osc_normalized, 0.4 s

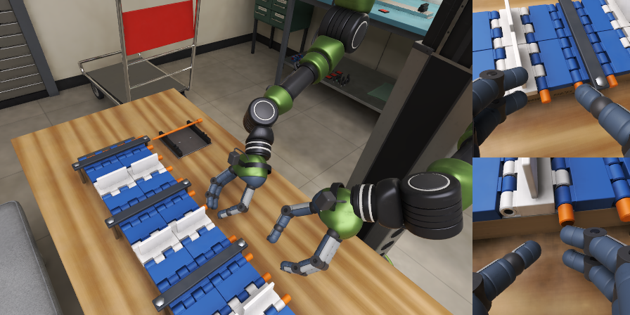R 580 34 42, 74 20 -64, 26 -97 0, 17, tips 0 -18 145, 12 16 146, -12 17 147. L 533 220 127, 77 -3 -64, -4 -100 0, 40, tips 0 29 146, 12 -28 146, -12 -28 147. Base. Camera 742 414 581, -34 -65 -68, -91 40 7

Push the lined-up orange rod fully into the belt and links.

[-0.050, -0.108, 0.023, -0.019, 0.086, 0.003, 0.42, 0.000, -0.055, 0.007, 0.000, 0.076, 0.001, 0.000, 0.050, 0.000, 0.000, 0.000, 0.000, 0.000, 0.000, 0.000, 0.36, 0.000, 0.000, 0.000, 0.000, 0.000, 0.000, 0.000, 0.000, 0.000, 0.000, 0.000, 0.000]
